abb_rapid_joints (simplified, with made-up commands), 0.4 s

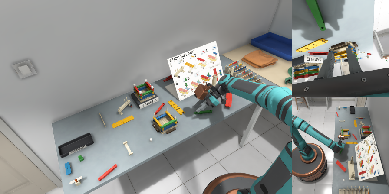R joints 46 -5 124 50 76 -116, 512 -225 83, 47 58 -67, -78 63 0, 28. Base. Camera 214 519 902, 51 -53 -67, -77 -63 -9
MoveAbsJ [45.5,-5.3,123.8,49.6,75.9,-115.6], v10, fine, tool0;
g_MoveTo 28.3;
Set_base [0.0,0.0,0.0];

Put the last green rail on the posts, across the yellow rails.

MoveAbsJ [53.5,-3.2,125.0,49.6,73.3,-118.2], v200, fine, tool0;
Set_base [0.2,0.1,0.0];
